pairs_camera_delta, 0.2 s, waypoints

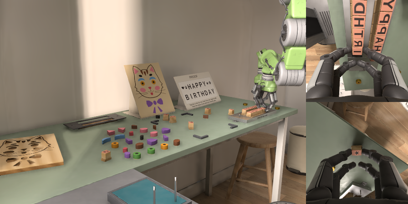R 642 -17 1793, -1 99 15, 96 5 -26, 19, tips 19 -18 146, 18 17 146, -18 10 144, -18 -11 144. L 578 28 1560, 1 94 33, -65 -24 72, 23, tips 19 20 146, 18 -19 146, -18 -7 142, -18 8 142. Base. Camera 1170, 0 -98 -22

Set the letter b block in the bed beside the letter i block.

R: position x=-7 y=-22 z=-5 grip=-16 thumb thumb_x=+0 thumb_y=+23 thumb_z=-12 index index_x=+0 index_y=-32 index_z=-18 middle middle_x=+0 middle_y=-26 middle_z=-17 ring ring_x=+0 ring_y=+27 ring_z=-16 | L: position x=-1 y=-15 z=-3 rotation rx=+0.1 ry=+0.0 rz=+0.0 grip=+4 thumb thumb_x=+0 thumb_y=+2 thumb_z=-1 index index_x=+0 index_y=-2 index_z=+0 middle middle_x=+0 middle_y=-1 middle_z=+0 ring ring_x=+0 ring_y=+1 ring_z=+0 | base forward=+0 left=+0 turn_left=+0.0
